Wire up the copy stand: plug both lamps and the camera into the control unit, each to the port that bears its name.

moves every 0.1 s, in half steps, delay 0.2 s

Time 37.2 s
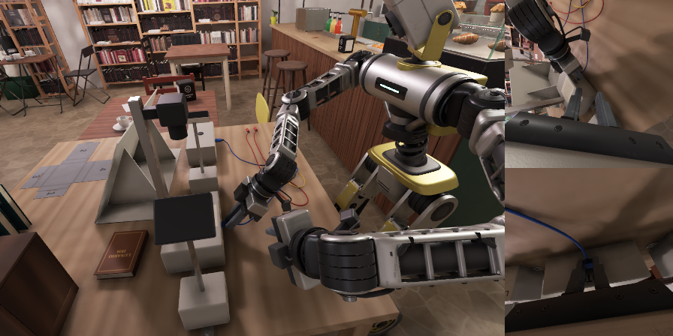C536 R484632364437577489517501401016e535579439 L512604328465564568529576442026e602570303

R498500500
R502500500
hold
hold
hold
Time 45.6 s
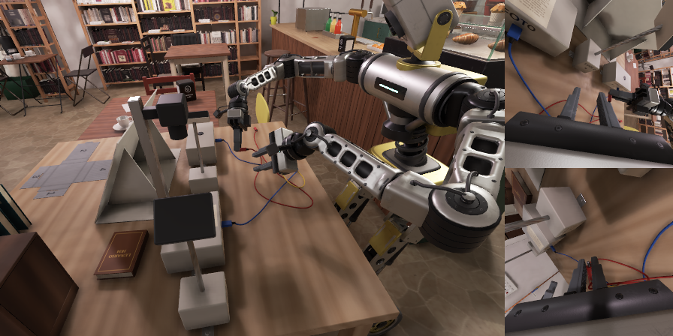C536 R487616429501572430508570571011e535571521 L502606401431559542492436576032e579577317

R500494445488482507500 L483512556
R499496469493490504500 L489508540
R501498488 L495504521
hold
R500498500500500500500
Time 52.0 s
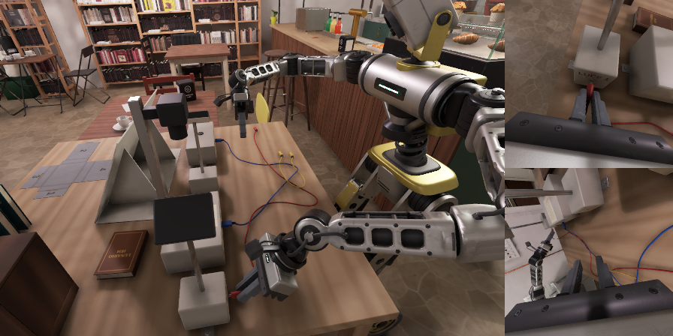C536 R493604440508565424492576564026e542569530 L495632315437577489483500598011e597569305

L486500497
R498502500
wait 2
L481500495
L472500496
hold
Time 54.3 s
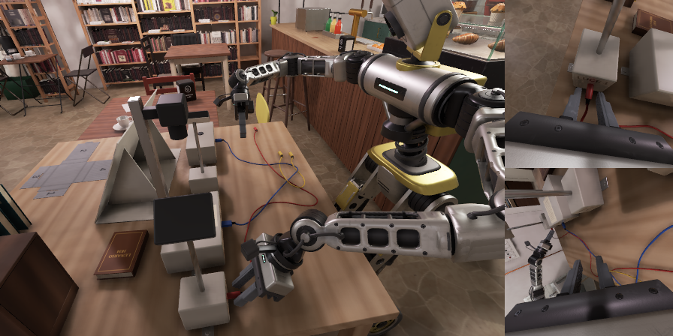C536 R493605442506566425494575565026e544569532 L494631315436576489483500599028e596569305

R507528586533544497500 L553428512
R507530596537550498500 L564430517
R508534600538554496500 L562444516
R507532602538554496500 L548460513
R509532605540554495500 L531476509
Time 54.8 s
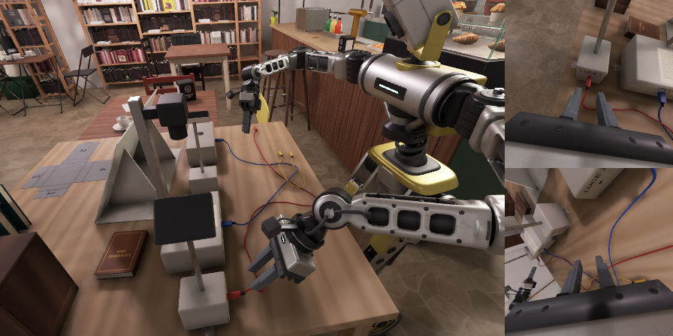C536 R494612463483584449525554580026e557564543 L506617318436576488483500598028e609563300

R510530607540556495500 L511490505
R512530607540556497500
R513530606540554497500
R515528606540554497503 L500500500
R517526604540554497500
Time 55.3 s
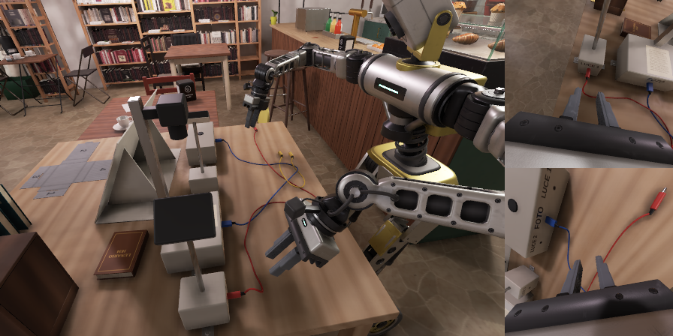C536 R498621492471596496567523570026e563563546 L511612319436576489483500599028e613562299

R517522596536550496500
R514518581531542497500
R513514560525532498500
R507508539515520499500
R504504519506510499500
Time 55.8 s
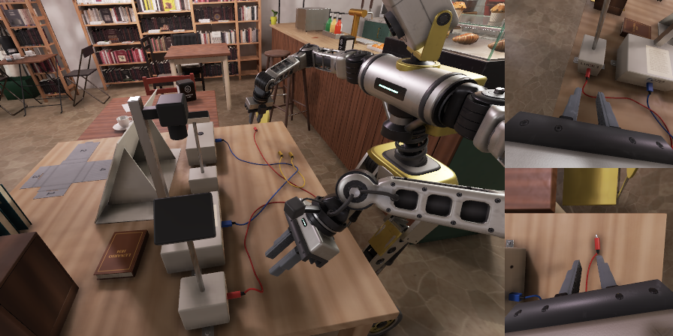C536 R502627518482590539593503538029e562564546 L511612320437576489483500599028e613562299

R503502507
hold
hold
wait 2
R498518508502500500500
R496538516
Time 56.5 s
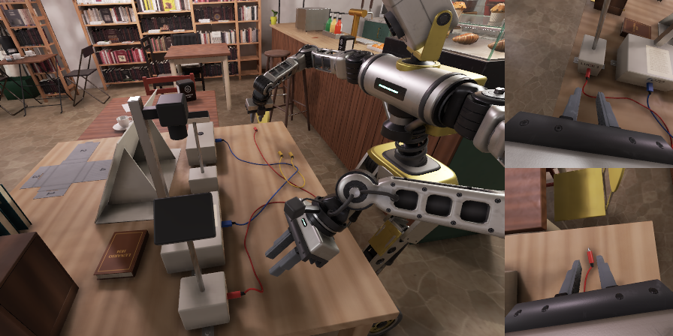C536 R503628521485589544595501531029e562564546 L511612319437576489483500599028e613562299

R496544516500500498500
R497542514e491502496
R498538508e491500496
R498530501
R500518500
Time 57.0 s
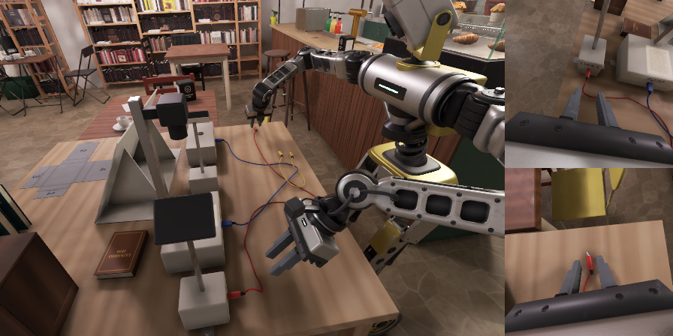C536 R502637525486588545595499531029e561565545 L511612319436576489483500599028e613562299

L500500500
hold
R502502500500500500471
hold
hold
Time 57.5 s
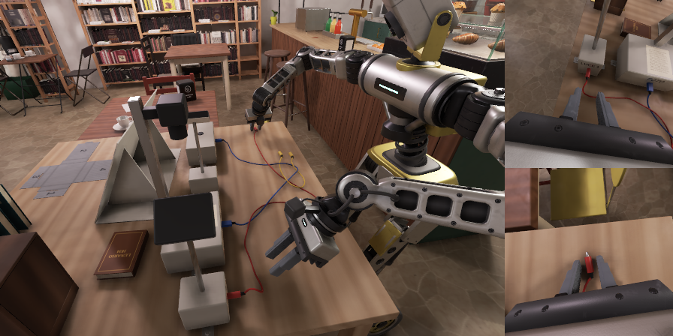C536 R502640525485588545595500531024e560566545 L511612319436576489483500599028e613562299

hold
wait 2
R500482500
R498460500
R490440498500498500500
R481434494500492500500
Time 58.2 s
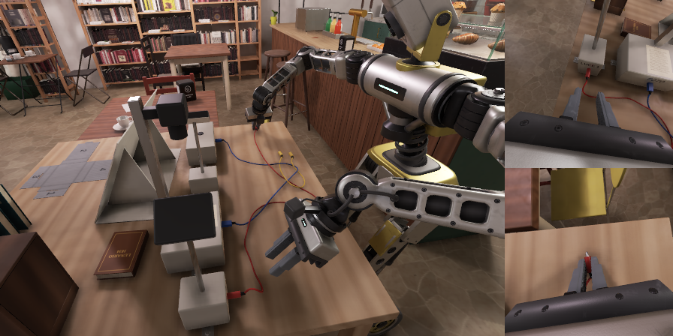C536 R502636525485588545595500531011e561565545 L511612320437576489483500599028e613562299

R470450489500472500500
R460474487500450500500
R453490483502440500500
R447498480500438500500
R445500479500436500500
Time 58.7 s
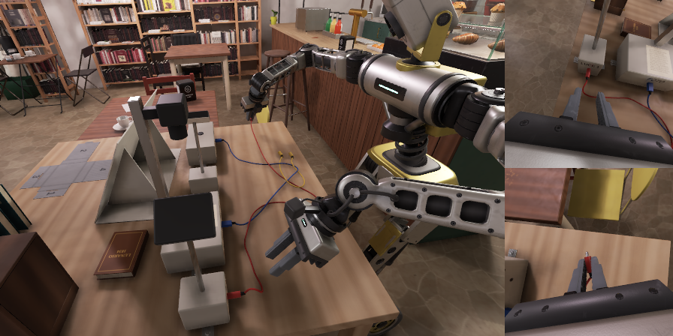C536 R493625522472588538580500560011e563563546 L511612320436576489483500599028e613562299

R446500477500436500500
R446500477500438500500
R446502475500438500500
R448502476500438500500
R450500476500438500500
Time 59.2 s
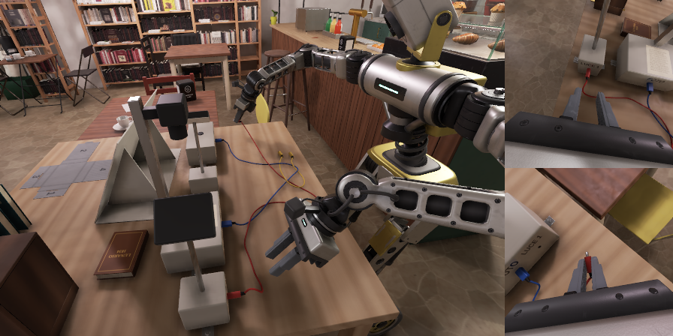C536 R478626516456588515532500595011e562564545 L511612319437576489483500599028e613562299

R455500479500446500500
R465500484500456502500
R476500488500468502500
R487500493502480500500
R495500497
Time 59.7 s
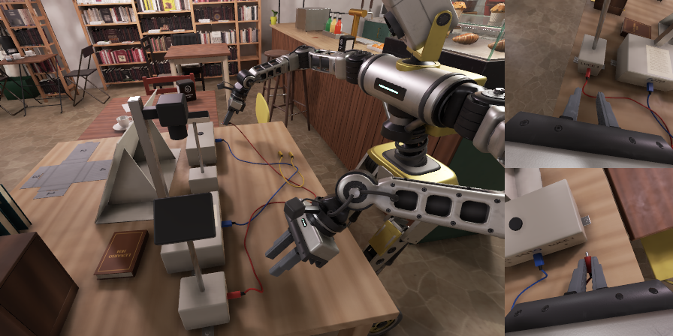C536 R467626511453588494487500599011e557565543 L511612319437576489483500599028e613562299

R498500500500498500500
hold
hold
hold
hold
hold
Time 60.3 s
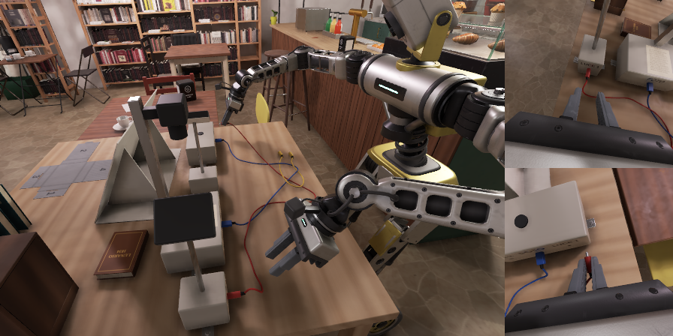C536 R466626510453588492483500599011e557565543 L511612319437576489483500599028e613562299

R500512482e493496496
R500522463
R494526455
R491526459
R485516474
R480504487
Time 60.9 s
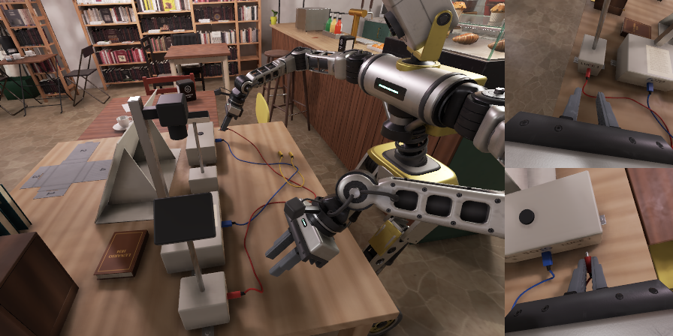C536 R465631502453588492483500599011e552566539 L511612319437576489483500599028e613562299

R479500495
R482500498
R486500499
R486500497500500500500
R486500497
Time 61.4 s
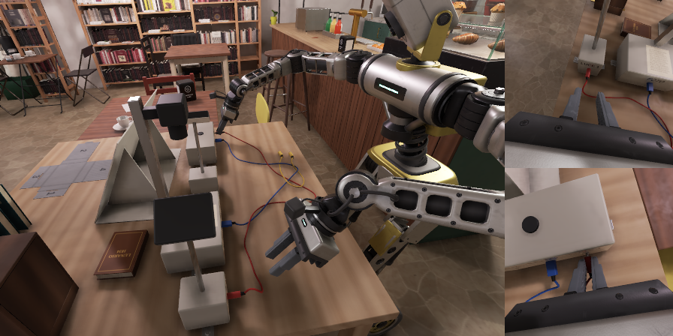C536 R461632500454588492483500599011e548567536 L511612320436576489483500599028e613562299

hold
hold
R482500498
R474498496
hold
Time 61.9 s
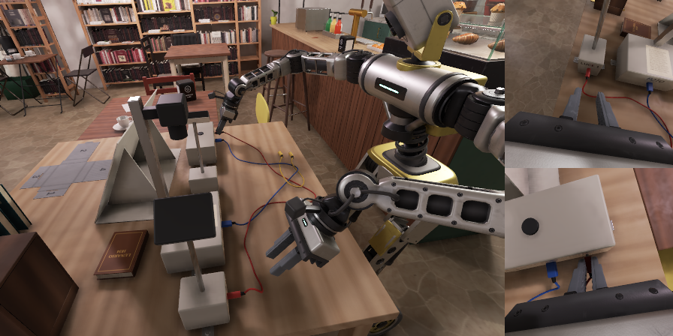C536 R460632500455589493483500599011e547567535 L512612320436576489483500599028e613562299

hold
R490498498
R496498499
R500498500
R504498501
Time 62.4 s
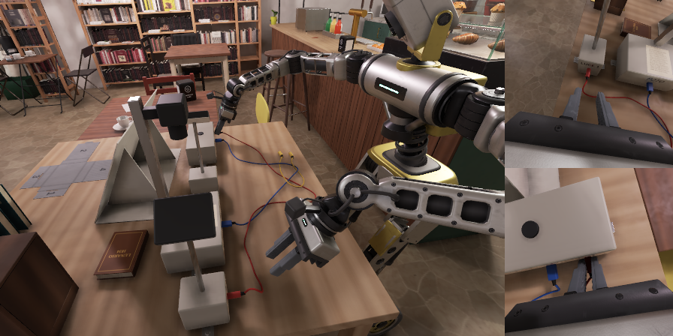C536 R459632500455589493483500599011e547567535 L511612319437576489483500599028e613562299

hold
hold
R504498501
hold
R504498499
hold
R504498501500500500517
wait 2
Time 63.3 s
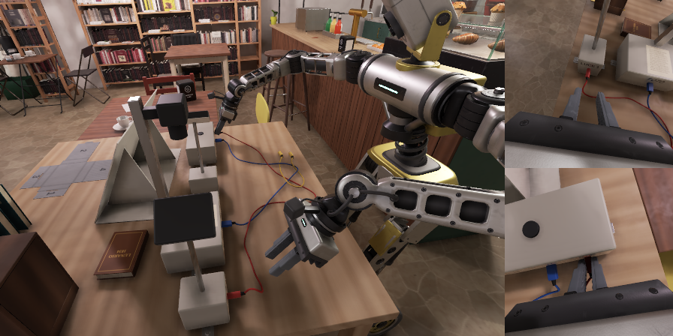C536 R459632500453588492483500599011e547567536 L511612320437576489483500599028e613562299

hold
hold
hold
R504496501
R520472503
R540448503499502498500
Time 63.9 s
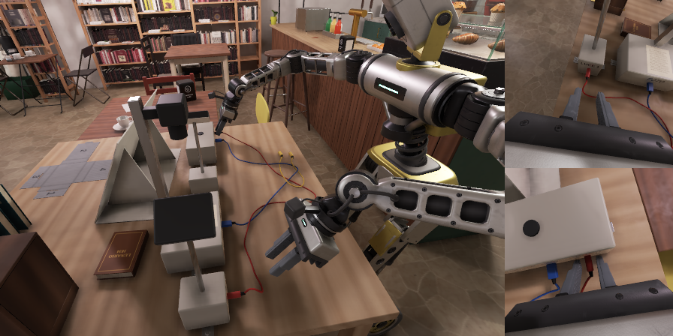C536 R460631500453588492483500599028e548567536 L511612319437576489483500599028e613562299

R560452491498516491500
R575474476498532481500
R587494463498546473500
R595506452499554471500
R597510446497556477500
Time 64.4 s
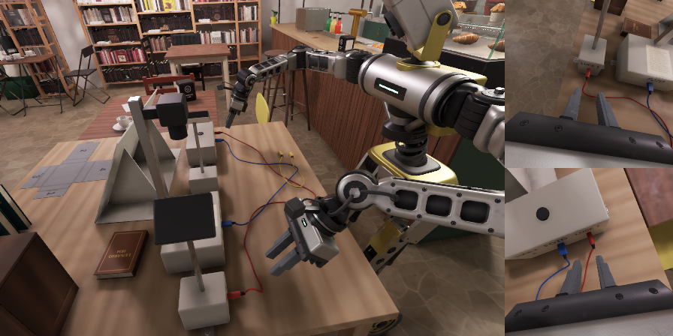C536 R477622495464593500505502600028e553564540 L511612319437576489483500599028e613562299

R597512446496558483500
R599512447495560487500e484498488
R597512444496558491500
R595510444497558495500
R595510446500556498500
